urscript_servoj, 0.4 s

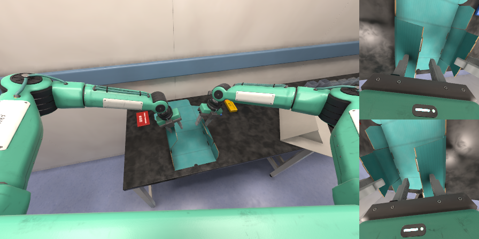R joints 85 39 -104 93 102 -61 37, 598 -137 160, -9 33 -94, 18 -92 -34, 50. L joints 90 25 -111 99 88 -50 85, 566 7 160, 5 -33 -94, 18 -93 33, 51. Torso joints 741. Base. Head -1 49. Camera 136 -3 729, 66 -2 -76, -3 -100 0
servoj([1.4842, 0.6733, -1.8152, 1.6206, 1.7763, -1.0633, 0.6531]) # right
rq_move(138) # right
servoj([1.5665, 0.4390, -1.9387, 1.7319, 1.5434, -0.8710, 1.4778]) # left
rq_move(138) # left
set_torso([0.741])
set_base([0.000, 0.000, 0.0000])
set_head([-0.0258, 0.8508])

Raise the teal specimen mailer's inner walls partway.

servoj([1.5546, 0.6946, -1.8162, 1.6513, 1.7527, -1.1483, 0.6919]) # right
rq_move(139) # right
servoj([1.6374, 0.4586, -1.9287, 1.7715, 1.5884, -0.9815, 1.4853]) # left
rq_move(139) # left
